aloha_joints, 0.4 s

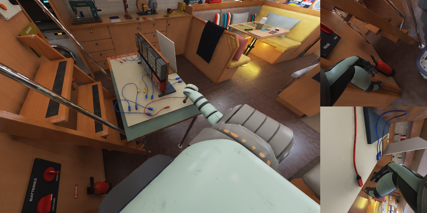R joints -1 36 13 86 11 -65 20, 374 -636 873, -18 -64 -75, 96 -28 1, 10, tips 13 23 104, 13 56 105, 6 36 59. L joints -27 32 -26 73 12 2 13, 134 341 610, 0 0 -100, -98 17 0, 22, tips 12 -22 104, 18 -57 105, 4 -57 105. Torso joints 351. Base. Head -39 51. Camera 66 -49 1475, 46 -40 -79, -63 -77 2
[-0.465, 0.556, -0.445, 1.280, 0.205, 0.030, 0.222, 0.28, 0.012, -0.022, 0.104, 0.018, -0.057, 0.105, 0.004, -0.057, 0.105, -0.017, 0.629, 0.225, 1.497, 0.186, -1.139, 0.341, 0.13, 0.013, 0.023, 0.104, 0.013, 0.056, 0.105, 0.006, 0.036, 0.059, 0.351, 0.000, 0.000, 0.000, -0.686, 0.890]

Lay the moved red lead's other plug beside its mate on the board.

[-0.465, 0.556, -0.445, 1.280, 0.205, 0.030, 0.223, 0.28, 0.012, -0.022, 0.104, 0.018, -0.058, 0.105, 0.004, -0.057, 0.106, -0.028, 0.669, 0.275, 1.629, 0.313, -1.297, 0.326, 0.13, 0.013, 0.023, 0.104, 0.013, 0.055, 0.105, 0.006, 0.036, 0.062, 0.351, 0.000, 0.000, 0.000, -0.689, 0.889]
